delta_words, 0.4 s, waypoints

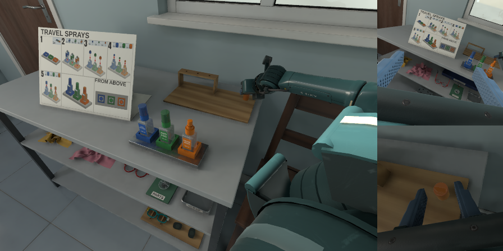R 246 377 663, -3 65 76, 100 0 4, 44. L -441 146 -56, 6 7 100, 100 -3 -6, 110. Base. Head -41 40. Camera 430, 0 64 77, 100 0 0

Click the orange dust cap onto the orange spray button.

R left 1 down 22 away 13 tipaway 0 L right 0 B500500500
